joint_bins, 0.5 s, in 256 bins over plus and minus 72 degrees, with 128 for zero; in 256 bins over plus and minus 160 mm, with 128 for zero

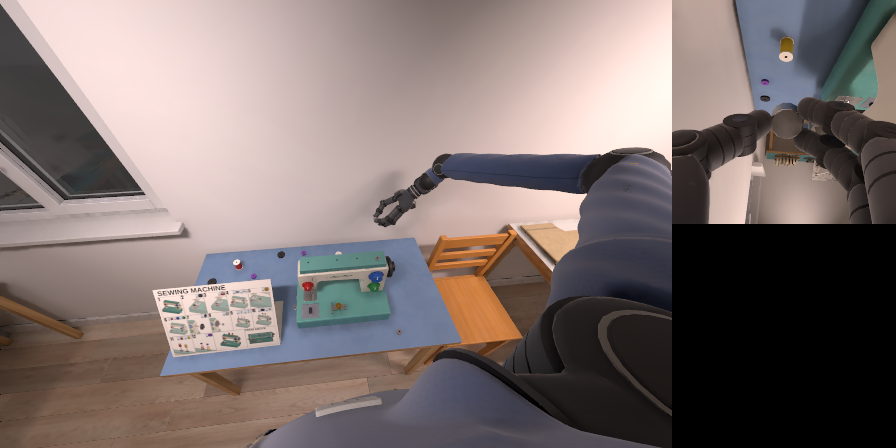R joints 79 69 -103 85 -41 36 -54, 769 -478 1031, 16 69 -71, -98 21 -1, 20, tips 0 -22 176, 15 21 178, -15 20 178. Torso joints 928. Base. Head -20 45. Camera 133 -39 1746, 66 -24 -71, -34 -94 0

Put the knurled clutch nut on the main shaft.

125 132 115 115 159 161 53 8 128 128 128 128 128 128 128 128 128 127 128 128 128 128 128
